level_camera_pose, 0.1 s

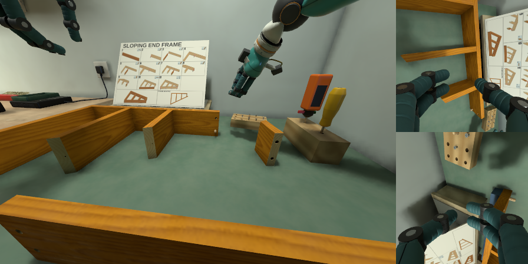R 132 60 495, -26 74 62, -17 60 -78, 13, tips 0 -15 146, 12 14 147, -12 15 146. L -275 -58 324, -1 85 53, 29 -50 81, 36, tips 0 27 145, 12 -26 147, -12 -26 147. Base. Head 0 25. Camera 235, 0 42 91, 100 0 0
R533515374474574562483560422013t500500500i500500500m500500500 L431485331499585553529450581036t500500500i500500500m500500500 B500500500 E500500

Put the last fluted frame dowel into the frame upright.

R537513377472573562462551423013i500501500 L431485331499585553529450581035t500499500i500499500
